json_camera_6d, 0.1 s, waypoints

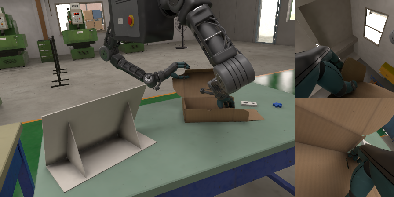R 411 86 1174, 14 95 28, 61 -31 73, 96, tips 15 -23 116, 20 120 115, 3 121 114, -13 120 113. L 229 -147 1246, 97 19 15, -24 81 54, 22, tips 28 -30 124, 19 -69 126, 4 -65 125, -13 -65 121. Base. Camera 521, -7 -94 -35
{"right": {"position": [0.411, 0.086, 1.174], "rotation": [-0.778, -0.071, 0.624, 0.612, -0.310, 0.728], "gripper": 0.096, "thumb": [0.015, -0.023, 0.116], "index": [0.020, 0.120, 0.115], "middle": [0.003, 0.121, 0.114], "ring": [-0.013, 0.120, 0.113]}, "left": {"position": [0.229, -0.147, 1.246], "rotation": [0.020, 0.557, -0.830, -0.241, 0.809, 0.537], "gripper": 0.022, "thumb": [0.028, -0.030, 0.124], "index": [0.019, -0.069, 0.126], "middle": [0.004, -0.065, 0.125], "ring": [-0.013, -0.065, 0.121]}, "base": [0.000, 0.000, 0.000]}

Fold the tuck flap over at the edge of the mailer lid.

{"right": {"position": [0.409, 0.103, 1.174], "rotation": [-0.779, -0.067, 0.624, 0.615, -0.282, 0.737], "gripper": 0.096, "thumb": [0.015, -0.011, 0.121], "index": [0.020, 0.111, 0.119], "middle": [0.004, 0.119, 0.116], "ring": [-0.012, 0.120, 0.113]}, "left": {"position": [0.230, -0.142, 1.246], "rotation": [-0.065, 0.782, -0.619, -0.235, 0.591, 0.771], "gripper": 0.000, "thumb": [0.018, -0.049, 0.117], "index": [0.021, -0.054, 0.122], "middle": [0.004, -0.059, 0.123], "ring": [-0.013, -0.061, 0.121]}, "base": [0.000, 0.000, 0.001]}
